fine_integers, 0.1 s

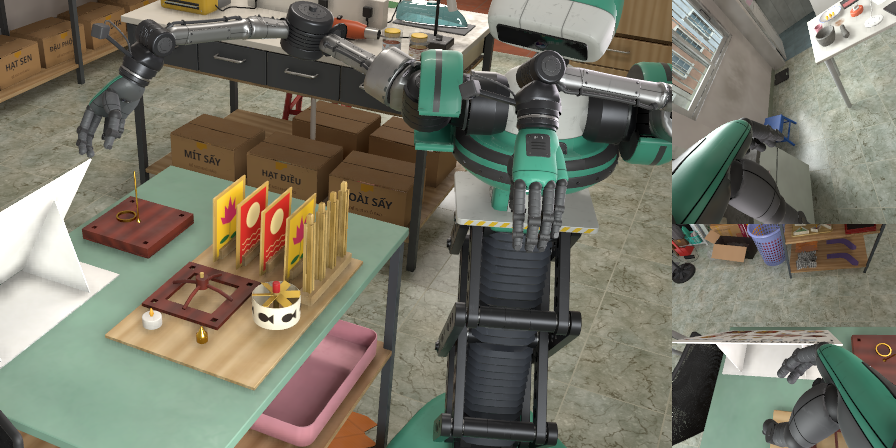R 210 -818 356, 72 0 -69, -44 -77 -46, 52, tips 15 14 124, 24 81 125, 6 82 125, -10 40 66, -21 39 59. L 488 -92 413, 0 0 -100, -100 0 0, 96, tips 15 12 123, 21 -106 124, 4 -106 125, -13 -107 122, -28 -104 102. Base. Camera 1643 -289 1056, -86 -5 -50, -8 100 3
20996,-81755,35556,-25098,9039,-10775,5223,1533,1433,12404,2378,8093,12526,614,8218,12484,-1009,3995,6567,-2131,3917,5923,48832,-9180,41282,22190,-22195,-21,9600,1503,1198,12309,2112,-10566,12424,395,-10619,12530,-1256,-10690,12154,-2817,-10439,10221,0,0,0

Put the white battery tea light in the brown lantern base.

21820,-80029,33797,-26712,7629,-9429,5840,1531,986,12445,2379,8336,12540,703,8334,12537,-1008,4007,6595,-2158,3941,5966,48843,-9178,41277,22188,-22193,-17,9600,1503,1198,12309,2112,-10566,12424,395,-10619,12530,-1256,-10690,12154,-2817,-10439,10221,-16,9,0
